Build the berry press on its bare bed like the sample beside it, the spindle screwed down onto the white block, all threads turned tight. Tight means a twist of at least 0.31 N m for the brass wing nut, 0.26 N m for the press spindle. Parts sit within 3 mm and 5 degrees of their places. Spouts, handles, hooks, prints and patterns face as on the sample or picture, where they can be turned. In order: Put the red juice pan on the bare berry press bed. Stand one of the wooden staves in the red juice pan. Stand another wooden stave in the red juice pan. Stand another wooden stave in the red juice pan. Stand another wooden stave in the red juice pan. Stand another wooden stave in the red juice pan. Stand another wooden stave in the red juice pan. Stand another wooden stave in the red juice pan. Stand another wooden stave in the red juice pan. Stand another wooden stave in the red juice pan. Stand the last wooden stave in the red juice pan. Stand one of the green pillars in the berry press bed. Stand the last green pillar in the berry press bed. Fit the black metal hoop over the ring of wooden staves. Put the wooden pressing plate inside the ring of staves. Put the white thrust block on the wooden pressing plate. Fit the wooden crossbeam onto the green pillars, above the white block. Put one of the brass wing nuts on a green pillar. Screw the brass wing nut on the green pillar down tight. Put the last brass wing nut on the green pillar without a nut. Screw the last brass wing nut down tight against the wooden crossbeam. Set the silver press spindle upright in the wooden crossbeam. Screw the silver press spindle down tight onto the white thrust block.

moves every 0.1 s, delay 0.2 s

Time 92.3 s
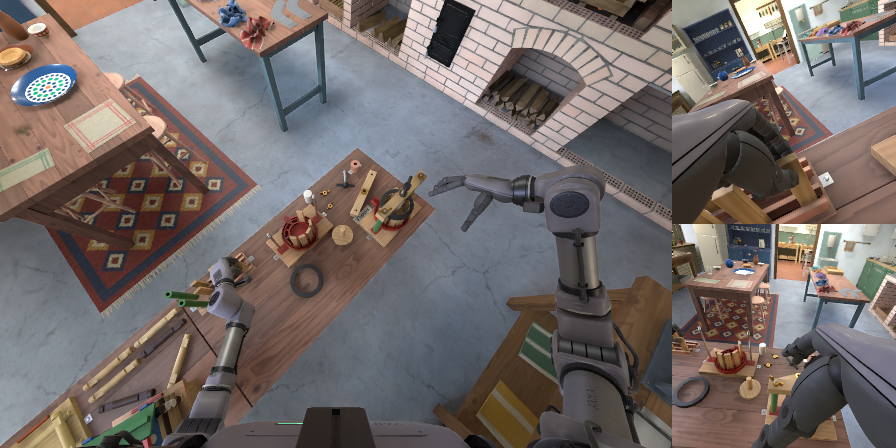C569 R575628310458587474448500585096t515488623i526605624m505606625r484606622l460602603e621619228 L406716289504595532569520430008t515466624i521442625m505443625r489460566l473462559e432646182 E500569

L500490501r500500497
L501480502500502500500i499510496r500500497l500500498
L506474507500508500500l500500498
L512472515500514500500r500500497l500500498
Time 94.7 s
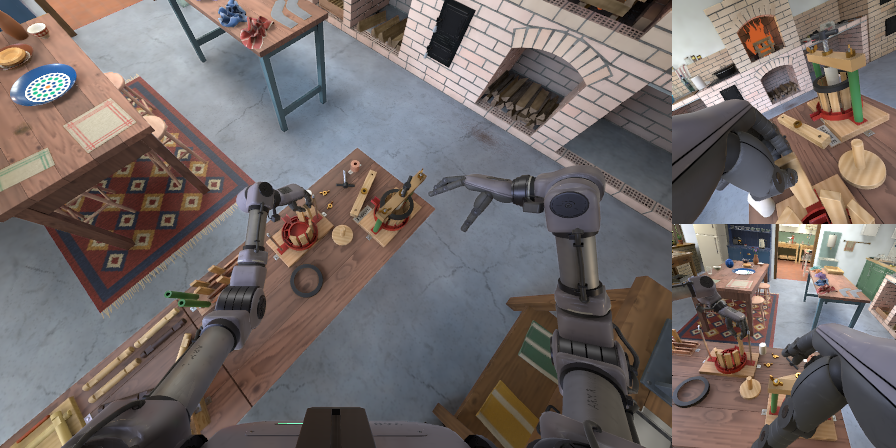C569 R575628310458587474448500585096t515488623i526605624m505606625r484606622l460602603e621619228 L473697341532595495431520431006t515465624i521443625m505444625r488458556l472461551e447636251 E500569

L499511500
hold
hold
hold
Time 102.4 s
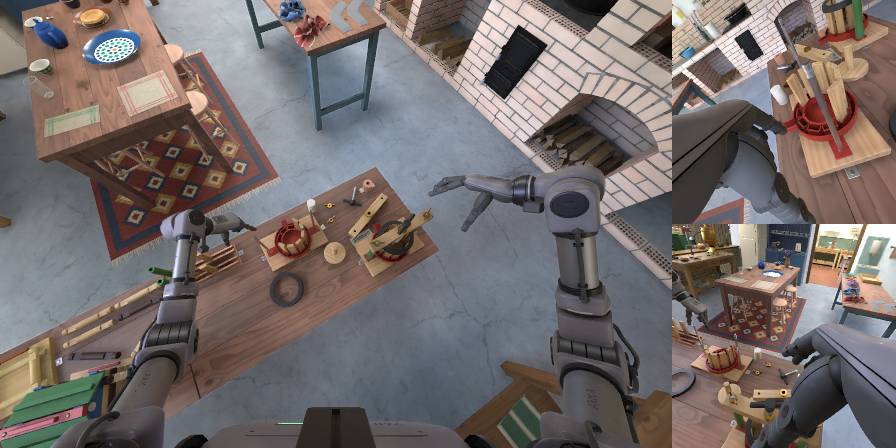C568 R570635316458587474448500585096t515488623i526605624m505606625r484606622l460602603e616625234 L405708320503599490425496434069t515511623i526398625m505456579r489460566l473463559e407644236 E500569

L498500499t500494502i500500499
L491500496500500501500t501490502i500503500
L480500492500501502500t500488501i499506500
L467500487500501503500t500488500i499506499
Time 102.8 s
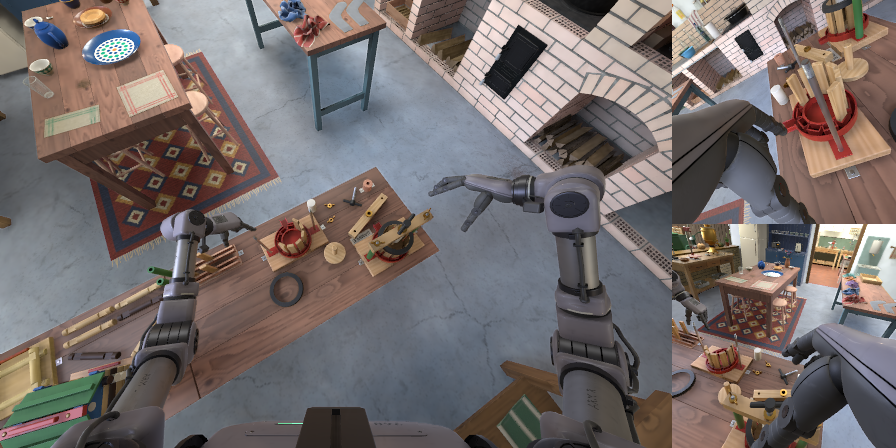C568 R570634316458587474448500585096t515488623i526605624m505606625r484606622l460602603e616625234 L405708320503599490425496434066t515510624i525401626m505457574r489460566l473463559e406644235 E500569

L456500483499501505500t500491499
L448501479499502506500t500491500i500505499
L444501478500502507500t500490500i499507500
L442500477500501507500t500489500i499510500
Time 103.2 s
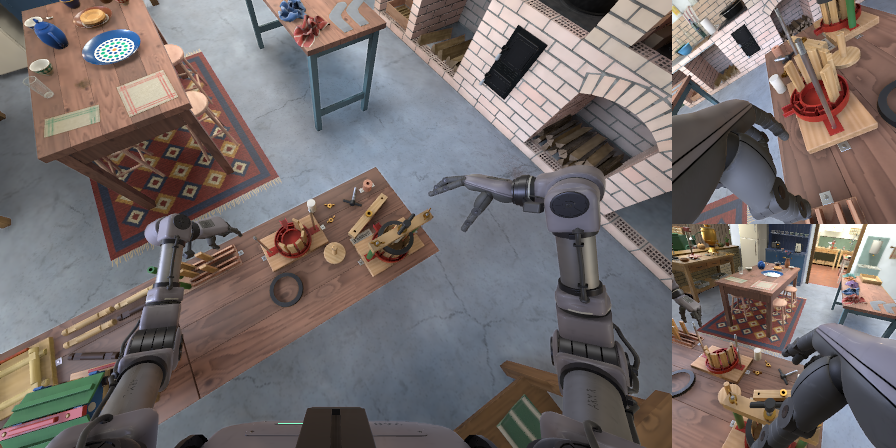C568 R570635316458587474448500585096t515488623i526605624m505606625r484606622l460602603e616625234 L389708313497599489424491435047t515495624i525409626m505457574r489460566l473463559e396639231 E500569

L442500476500501507500t500490500i499511500
L442501477499502507500t500498500i499510500
L447502479499502507500t500499500i500505500
L456505483500502506500i500505500
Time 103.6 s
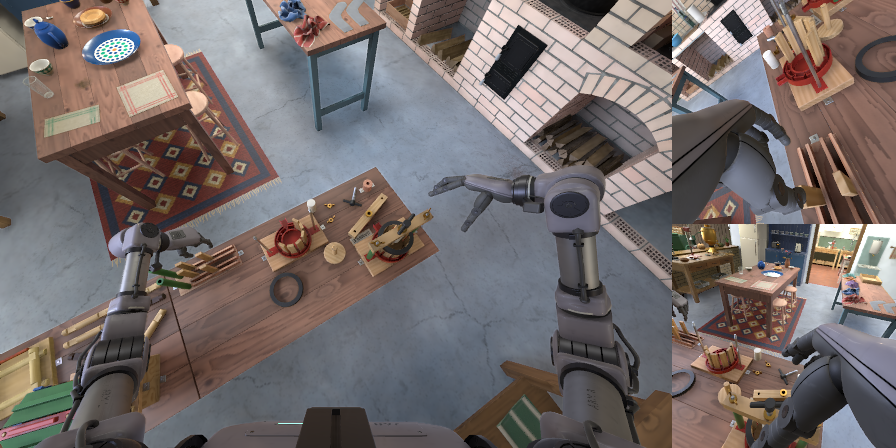C568 R570635316458587474448500585096t515488623i526605624m505606625r484606622l460602603e616625234 L363708303486599489424483437030t515483624i523420626m505457574r489460566l473463559e385632228 E500569

L467509486500501504500t500498500
L483514493500500502500t500499500
L493515498500500502500t500492499i499508498m500500499r500500499l500500499
L500510500t500498500i500500499m500499500r500500501l500500501
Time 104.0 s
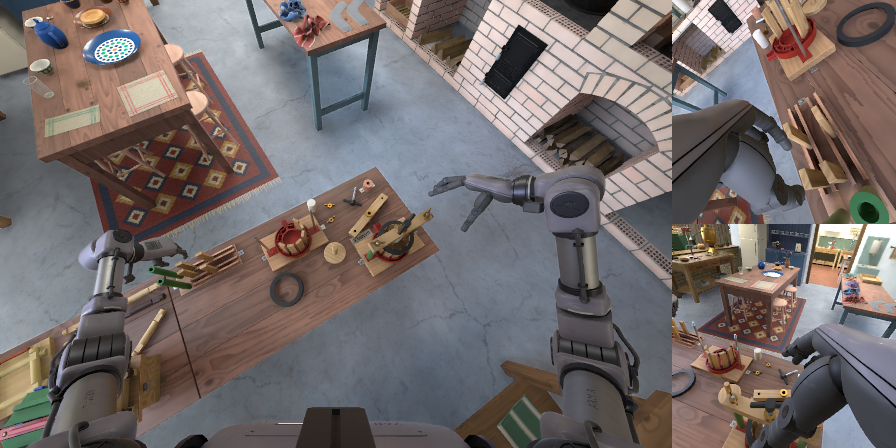C568 R570635316458587474448500585096t515488623i526605624m505606625r484606622l460602603e616625234 L346711296480597489424477439026t515483624i523426626m505457574r489460566l473463559e383628232 E500569

Li500498500r500500501
Lm500500501l500500501
hold
L500501500r500500499
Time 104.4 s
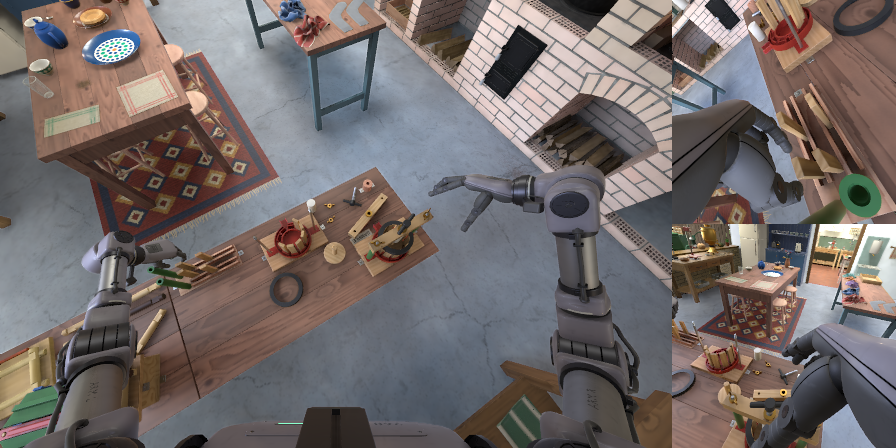C568 R570635316458587474448500585096t515488623i526605624m505606625r484606622l460602603e616625234 L345714296478597489424476439023t515480624i523427625m505456574r489460567l473463560e384629234 E500569

L499508500499499500500
L498514500499498500500
L499515501
L500513500
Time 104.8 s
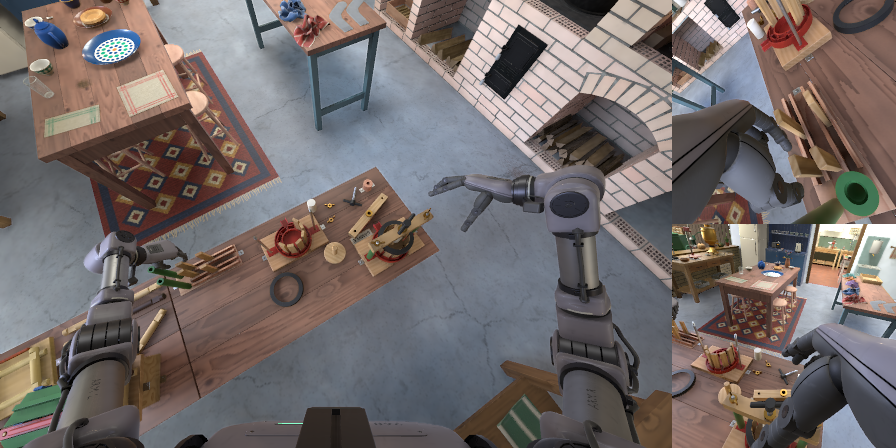C568 R570634316458587474448500585096t515488623i526605624m505606625r484606622l460602603e616625234 L345717295479597488425476438024t515481624i523427625m505456575r489460566l473463560e386628239 E500569

L501508500
hold
hold
hold
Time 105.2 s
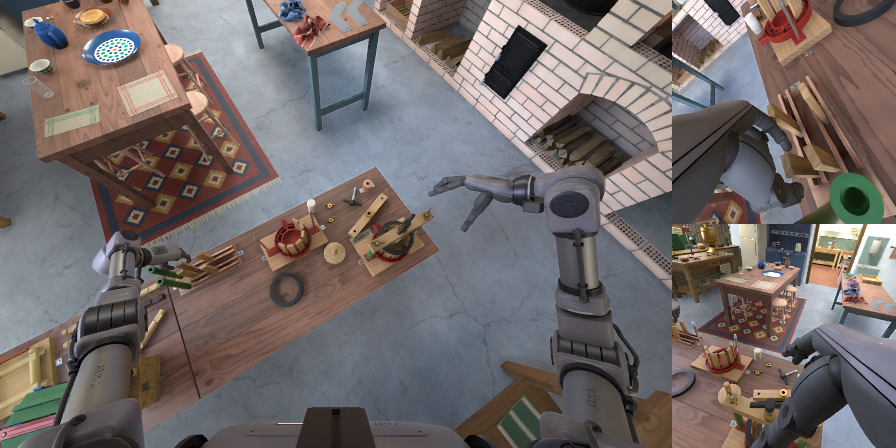C568 R570635316458587474448500585096t515488623i526605624m505606625r484606622l460602603e616625234 L345721295479597488425476438024t515481624i523427625m505456575r489460566l473463560e388626246 E500569

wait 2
L499500500
hold
L499499501
hold
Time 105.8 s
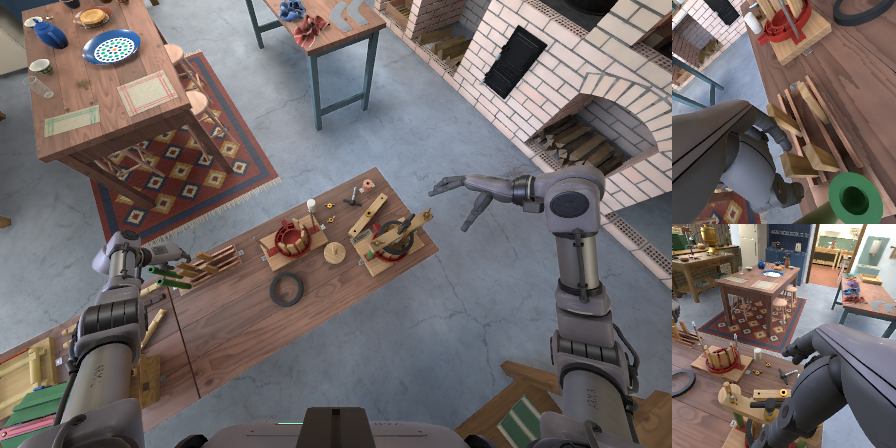C568 R570635316458587474448500585096t515488623i526605624m505606625r484606622l460602603e616625234 L344721295479597488425476438024t515481624i523427625m505456575r489460566l473463560e388626247 E500569

L500500500
Lt500498500i500501500
Lt500495500i500505500
Lt500495500
Lt500495500i500505500
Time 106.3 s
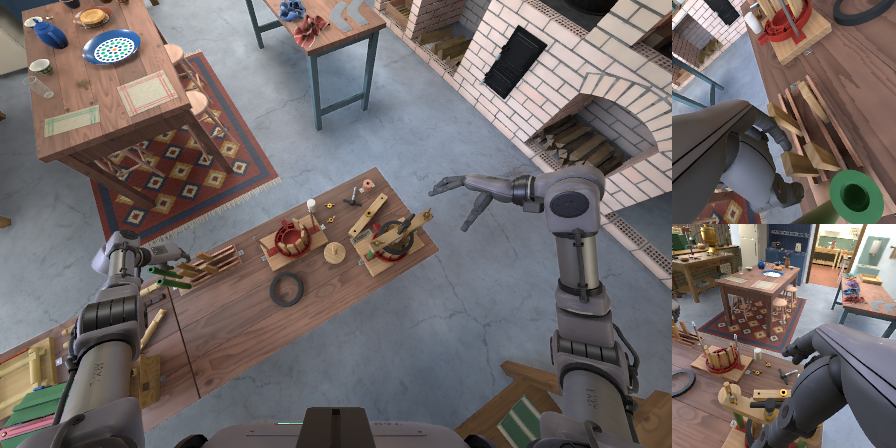C568 R570635316458587474448500585096t515488623i526605624m505606625r484606622l460602603e616625234 L344721295479597488425476438023t515480624i523427625m505456575r489460566l473463560e388625247 E500569

Lt500496500i500505500
Lt500496500i500505500
Lt500496500i500505500
Lt500497499i500503499m500500499
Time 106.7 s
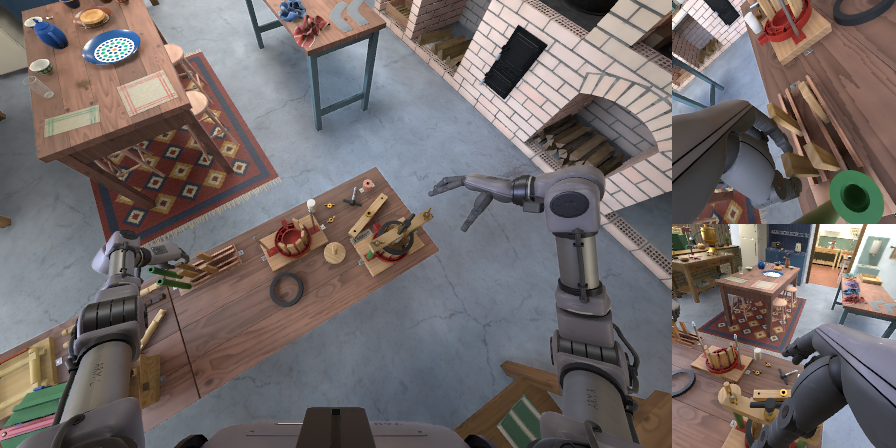C568 R570635316458587474448500585096t515488623i526605624m505606625r484606622l460602603e616625234 L344721295479597488425476438014t515474625i522433626m505456575r489460566l473463560e388626247 E500569

Lt501490497i499509497m500500497r500500498l500500498
Lt502484495i499515495r500500497l500500497
Lt502483495i499516494m500500497r500500497
Li498517494m500500497r500500497l500500497
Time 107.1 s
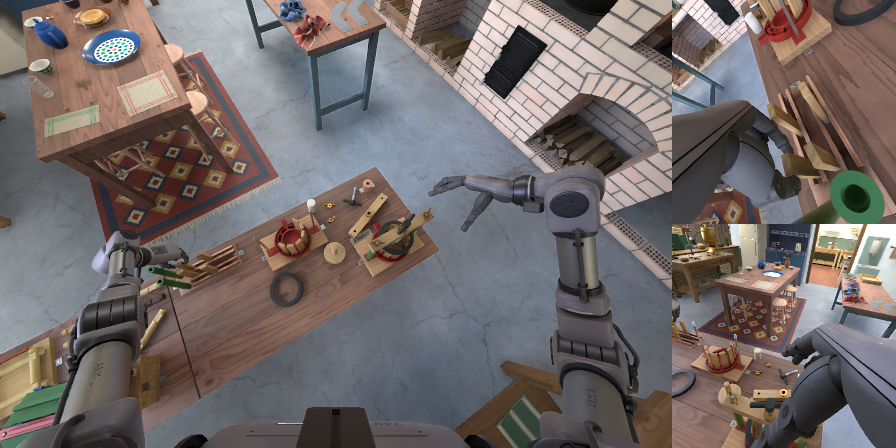C568 R570635316458587474448500585096t515488623i526605624m505606625r484606622l460602603e616625234 L344721295479597488425476438011t515472624i522435625m505456573r489460565l473463559e388626247 E500569

Lm500500497r500500497
Lm500500497l500500498
Lm500500497r500500497l500500498
L499498500
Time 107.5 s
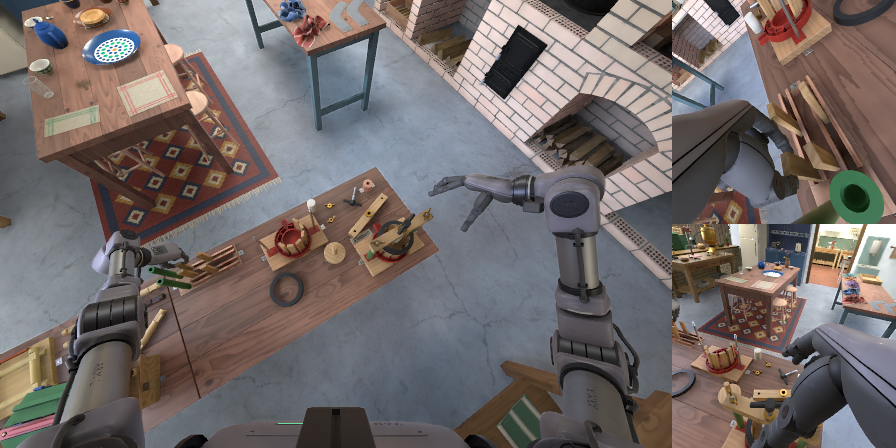C568 R570635316458587474448500585096t515488623i526605624m505606625r484606622l460602603e616625234 L344721295479597488425476438010t514471624i522435625m505456569r489460561l473463555e388626247 E500569

L499490500t504485496m500500497r500499497l500499498
L500482501
L504479506500499499500m500500497l500499498
L508479516501498499500m500499498r500499499
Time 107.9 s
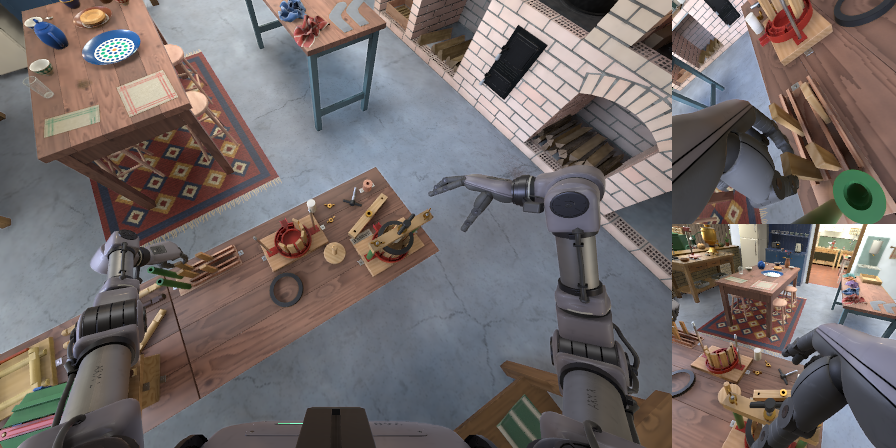C568 R570634316458587474448500585096t515488623i526605624m505606625r484606622l460602603e616625234 L344718296478597488425476438010t514471624i522435625m505456566r488459558l473462553e386628239 E500569

L513486530501497499500
L517493540500495500500m500499499r500499499l500499499
L520495545501495500500
L519497541501496500500
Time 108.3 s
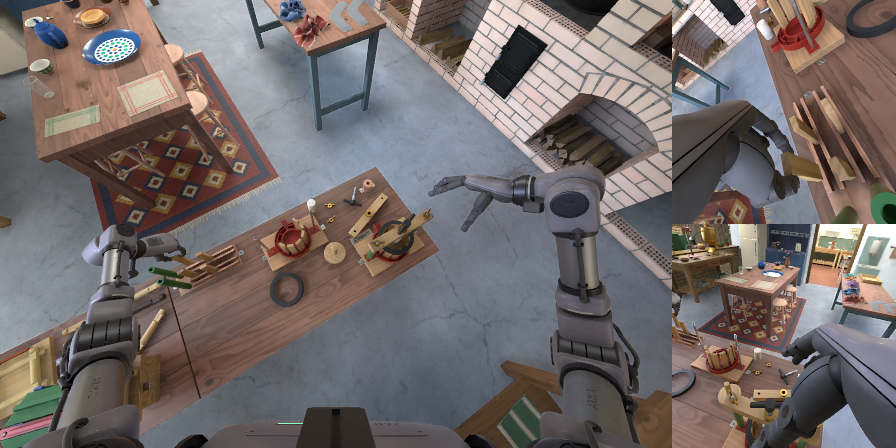C568 R570635316458587474448500585096t515488623i526605624m505606625r484606622l460602603e616625234 L348711305480597488428477435011t514471624i522435625m505455563r488458556l473462552e388628244 E500569

L521498539500496499500
L531496541500495499500
L540494540501494500500
L543497527501495500500
